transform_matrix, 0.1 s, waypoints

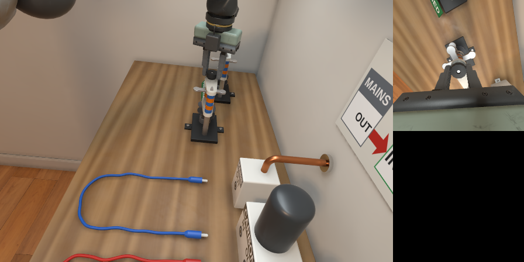R 769 -84 183, 2 0 -100, 33 -95 1, 30. Base. Camera 252 -438 493, 62 45 -64, 66 -75 10
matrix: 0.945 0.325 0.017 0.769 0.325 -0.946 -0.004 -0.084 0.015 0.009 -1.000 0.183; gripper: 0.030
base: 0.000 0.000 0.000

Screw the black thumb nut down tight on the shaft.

matrix: 0.942 0.334 0.021 0.770 0.334 -0.942 -0.007 -0.084 0.018 0.014 -1.000 0.183; gripper: 0.040
